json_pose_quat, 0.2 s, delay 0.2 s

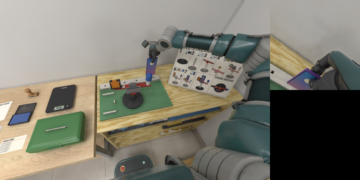R 640 -254 220, 1 0 -100, 100 -1 1, 3, tips 15 36 124, 23 53 126, 6 54 125, -10 41 58, -21 40 53. Base. Head -13 53. Camera 127 -22 634, 58 -13 -80, -22 -97 0
{"arm": {"position": [0.640, -0.254, 0.220], "rotation": [0.003, 0.712, 0.702, 0.002], "gripper": 0.003, "thumb": [0.015, 0.036, 0.124], "index": [0.023, 0.053, 0.126], "middle": [0.006, 0.054, 0.125], "ring": [-0.010, 0.041, 0.058], "little": [-0.021, 0.040, 0.053]}, "base": [0.000, 0.000, 0.000], "head": [-0.226, 0.926]}

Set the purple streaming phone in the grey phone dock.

{"arm": {"position": [0.598, -0.212, 0.305], "rotation": [0.002, 0.716, 0.698, 0.000], "gripper": 0.000, "thumb": [0.017, 0.057, 0.115], "index": [0.021, 0.042, 0.121], "middle": [0.005, 0.044, 0.120], "ring": [-0.010, 0.041, 0.057], "little": [-0.021, 0.041, 0.052]}, "head": [-0.225, 0.926]}
